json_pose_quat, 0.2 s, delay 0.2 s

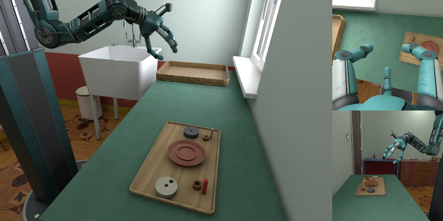R 512 177 1075, 59 24 -77, -17 -90 -41, 75, tips 0 -46 153, 39 23 153, -39 23 153. Base. Camera 728 -566 1223, -25 84 -48, 95 30 2
{"arm": {"position": [0.512, 0.177, 1.075], "rotation": [0.177, -0.929, 0.145, -0.292], "gripper": 0.075, "thumb": [0.000, -0.046, 0.153], "index": [0.039, 0.023, 0.153], "middle": [-0.039, 0.023, 0.153]}, "base": [0.000, 0.000, 0.000]}

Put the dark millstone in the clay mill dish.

{"arm": {"position": [0.516, 0.175, 1.073], "rotation": [0.177, -0.929, 0.145, -0.291]}, "base": [0.066, -0.005, -0.154]}
